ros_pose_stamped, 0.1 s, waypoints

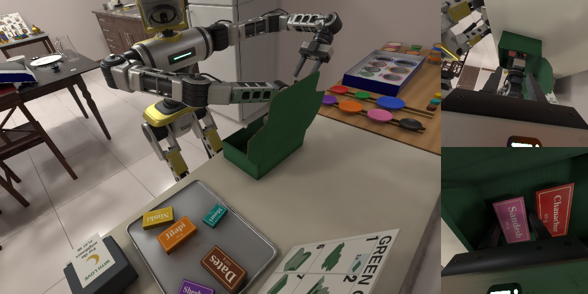R 428 163 21, 0 0 -100, -1 -100 0, 60. L 403 339 218, 0 -71 -70, 100 -1 0, 50. Base. Camera 864 -435 604, -62 45 -64, 65 75 -10
right_pose: {position: {x: 0.4279, y: 0.1632, z: 0.0207}, orientation: {x: -1.000, y: 0.004, z: 0.001, w: 0.001}}
right_gripper: {position: 0.0604}
left_pose: {position: {x: 0.4033, y: 0.3386, z: 0.2179}, orientation: {x: 0.655, y: 0.650, z: -0.272, w: 0.271}}
left_gripper: {position: 0.0501}
base: {forward: 0.0000, left: 0.0000, turn_left: 0.000}

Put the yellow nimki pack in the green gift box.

right_pose: {position: {x: 0.4279, y: 0.1632, z: 0.0807}, orientation: {x: -1.000, y: 0.004, z: 0.000, w: 0.001}}
left_pose: {position: {x: 0.4033, y: 0.3386, z: 0.2181}, orientation: {x: 0.655, y: 0.650, z: -0.272, w: 0.271}}
